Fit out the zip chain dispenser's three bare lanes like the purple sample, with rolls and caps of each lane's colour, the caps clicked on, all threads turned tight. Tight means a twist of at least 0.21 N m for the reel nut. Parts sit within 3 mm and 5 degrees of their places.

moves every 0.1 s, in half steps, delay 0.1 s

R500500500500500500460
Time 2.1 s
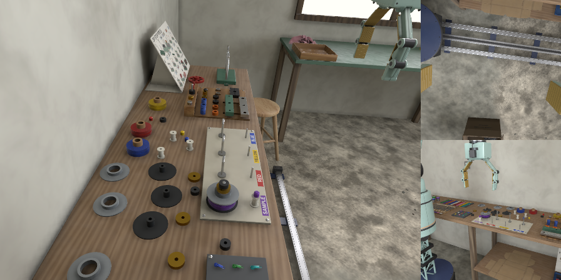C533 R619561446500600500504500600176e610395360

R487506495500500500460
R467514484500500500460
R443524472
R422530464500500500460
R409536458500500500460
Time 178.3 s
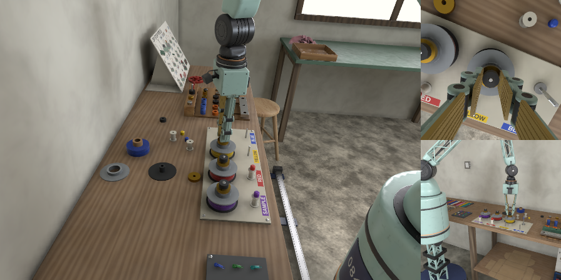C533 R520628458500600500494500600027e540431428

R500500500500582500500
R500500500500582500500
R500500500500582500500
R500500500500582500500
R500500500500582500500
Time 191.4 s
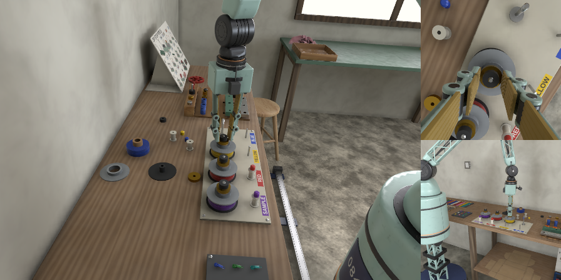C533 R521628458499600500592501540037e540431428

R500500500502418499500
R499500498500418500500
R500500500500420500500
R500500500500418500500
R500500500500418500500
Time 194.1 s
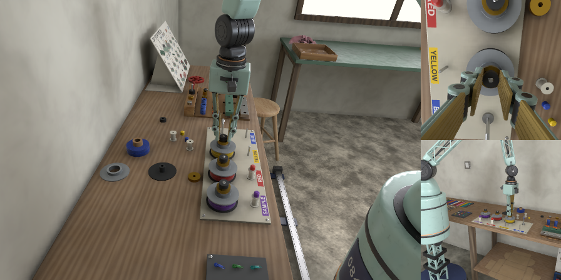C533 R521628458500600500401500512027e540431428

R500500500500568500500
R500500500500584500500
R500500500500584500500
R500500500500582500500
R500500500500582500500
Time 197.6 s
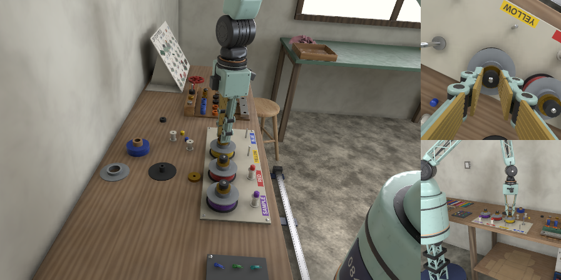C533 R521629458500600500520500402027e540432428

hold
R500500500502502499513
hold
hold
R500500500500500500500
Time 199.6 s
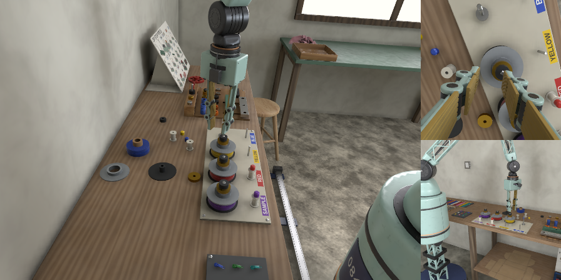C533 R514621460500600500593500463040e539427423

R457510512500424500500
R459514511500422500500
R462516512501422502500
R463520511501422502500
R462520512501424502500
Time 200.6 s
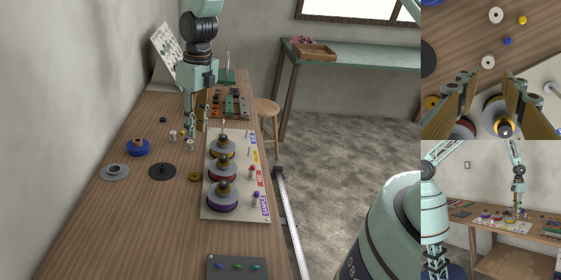C533 R495630466501600499552500586040e526439426

R484516504501438502500
R487514505501442502500
R491514504501454502500
R494512500501466502500
R497510499501482502500
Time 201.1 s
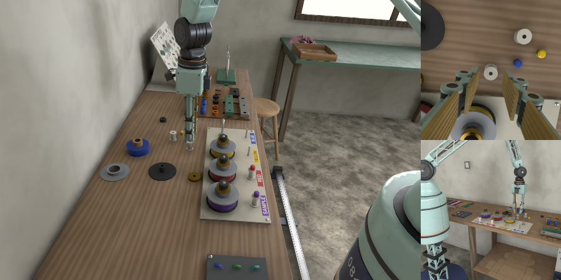C533 R491634467500600500506500600040e523443427

R500506500
hold
R500500500
hold
hold
R500520500
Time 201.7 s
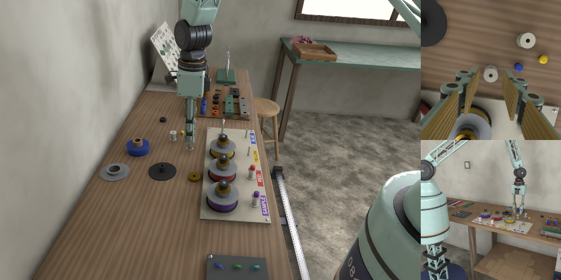C533 R491635467500600500504500600040e523443427

R500542500
R498550501
R500542500
R500528500
R500520500
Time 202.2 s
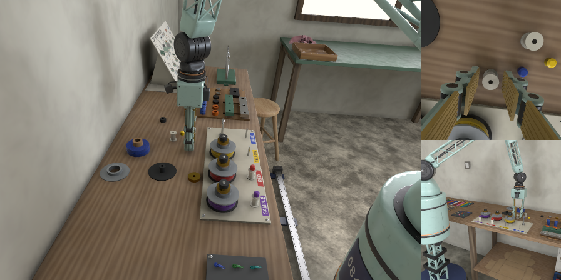C533 R491645467500600499504501600040e519451432

R500510500
hold
hold
R500498500500500500476
hold
hold
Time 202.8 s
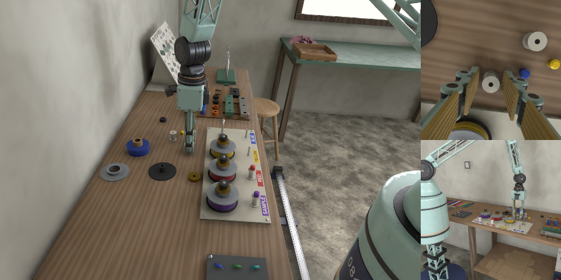C533 R491646467500600500504500600040e519452432

hold
hold
hold
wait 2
R502478499500500500490
R506454500
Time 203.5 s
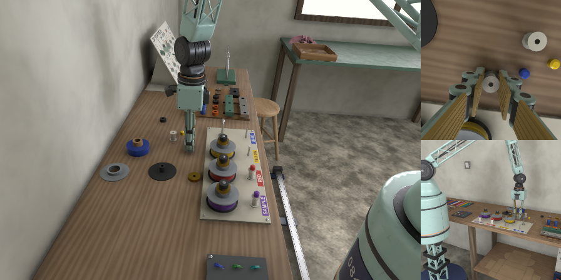C533 R491646467500600500504500600023e520451432

R522426495
R540418492
R563422489
R579436486
R591458485
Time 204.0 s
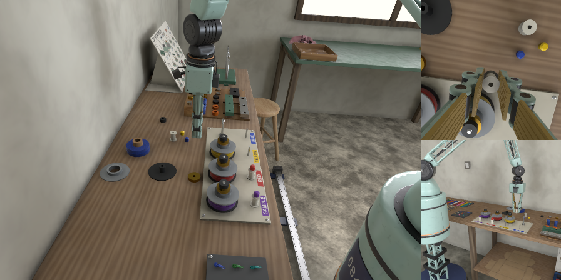C533 R501627465499600501504499600023e533433425

R601474481
R603490482498500496500
R605502482
R601516483
R597528483
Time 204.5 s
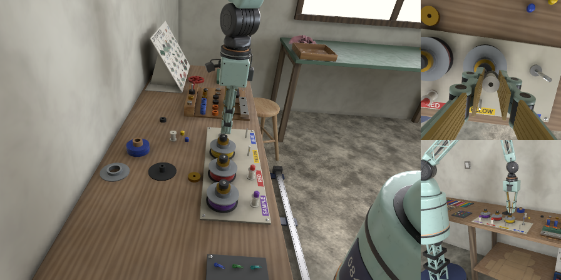C533 R528622460498600501504499600023e549426428

R578536484
R560538488
R534534494
R516526497
R504514498
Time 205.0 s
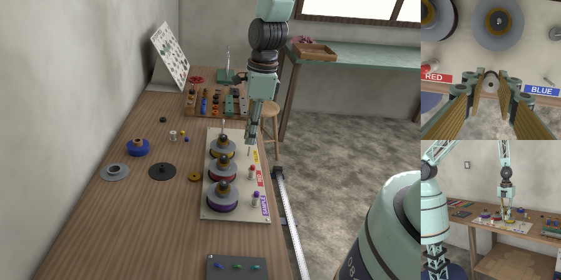C533 R544631458499600500504500600023e555431436

R500506500
hold
hold
hold
R500502500
R500506500
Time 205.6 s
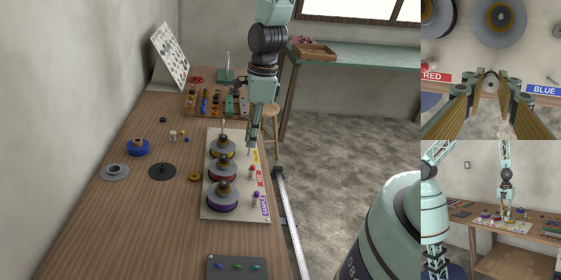C533 R544632457500600500504500600023e554432436

R500510500
R500510500
R500512500
R500512500
R500512500
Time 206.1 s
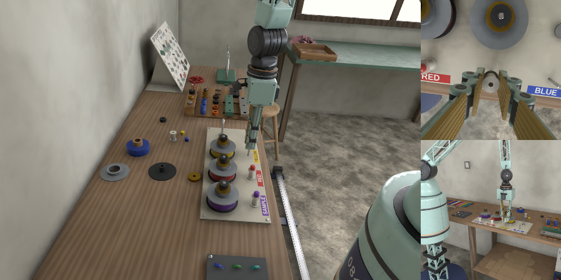C533 R544635457500600500504500600023e553434438

R502508499
R502504499
hold
hold
R500520500
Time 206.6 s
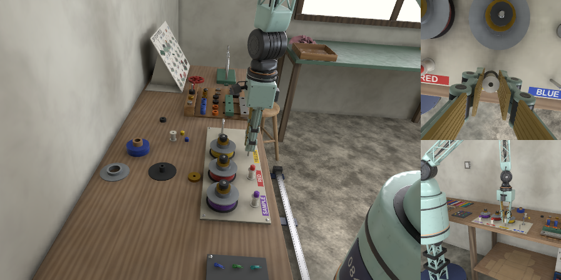C533 R544636457500600500504500600023e553435439

R500540500
R500542500
R501528497
R501512497
hold
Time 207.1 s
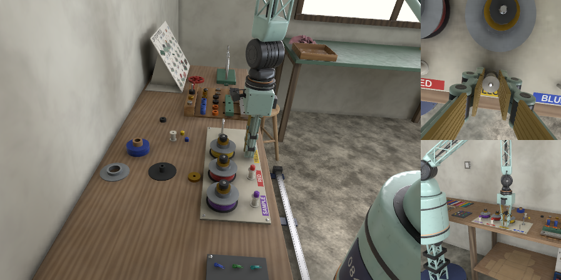C533 R544644458500600500504500600023e551442443

hold
hold
R500500500501500502515
R500500500500500500500
hold
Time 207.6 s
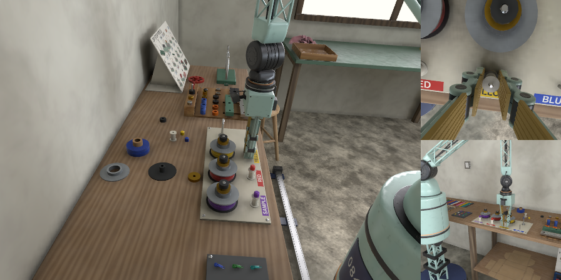C533 R544644457500600500504500600023e551442444

hold
hold
hold
hold
hold
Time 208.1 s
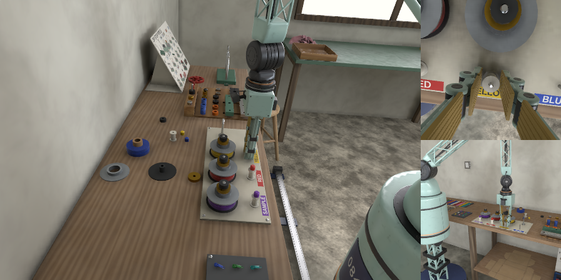C533 R544644457500600500504500600038e551442444

hold
hold
R500478500
R498454501500498500491
R493430503
R482422510500496500500
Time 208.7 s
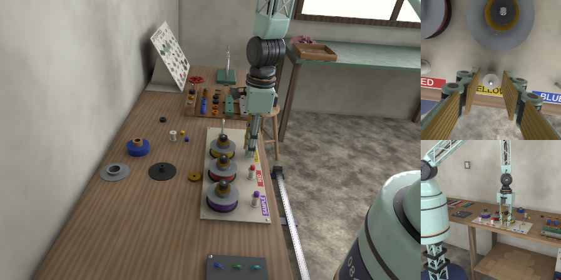C533 R544637457500600500503500600039e553435438

R460428523500494500500
R437444535500494500500
R417466546497494499500
R410482549497494499500
R406496551500494500500
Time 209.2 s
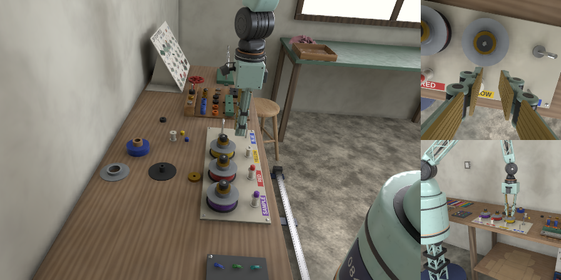C533 R529622466500600500498500600030e547428429

R406504551501494502500
R408510550502494504500
R409518552502494504500
R408524550503492503500
R408530550503492503500
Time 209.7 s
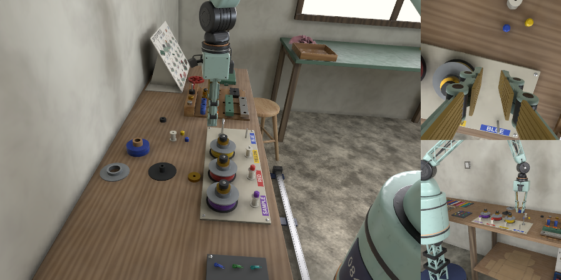C533 R505624479502600499493501600030e534439431

R414536547502494506500
R419540545502496506500
R435544536504496505500
R453546527503494503500
R476538515
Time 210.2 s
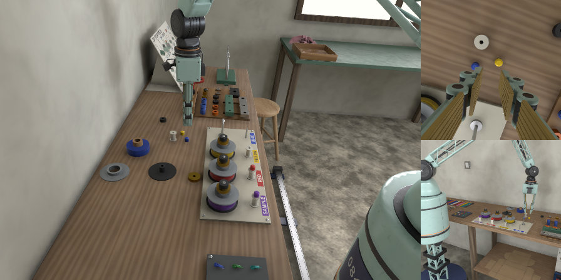C533 R485634490502600499488502599030e523454437

R492528506
R500516500
hold
hold
hold
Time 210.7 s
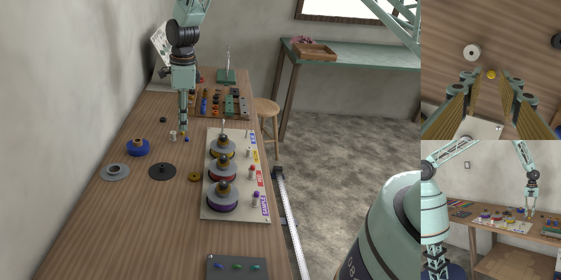C533 R483639491500600500486500599030e522457438

R500518500
R500536500
R498540501
R500528500
hold
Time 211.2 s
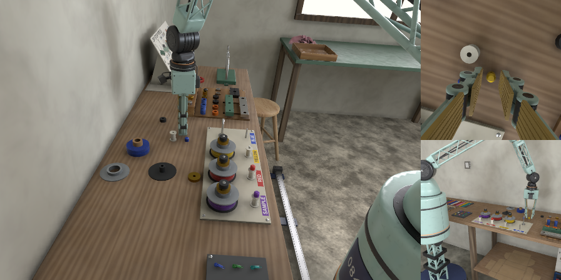C533 R483645491500600499486501599030e520462440

hold
R500500500
R500500500501500502479
hold
R500500500500500500500
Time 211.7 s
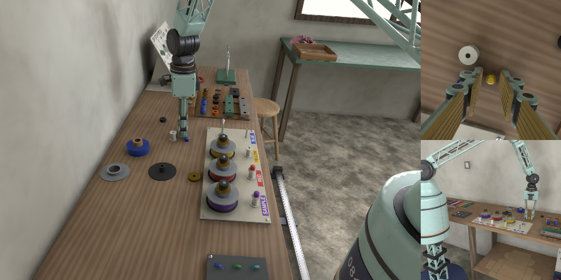C533 R483646491500600500486500599030e520462440

hold
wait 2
R500500500
hold
hold
R507480497
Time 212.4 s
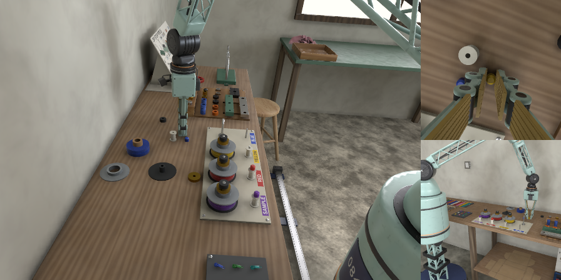C533 R483646491500600500486500599015e520462440

R518458490
R540440477
R561440465
R578444458
R584450453
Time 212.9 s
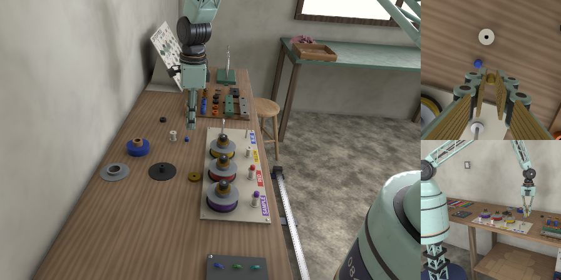C533 R495633485498600502486498599015e529446435

R586462453
R588468452
R590474451
R594478449
R594486449
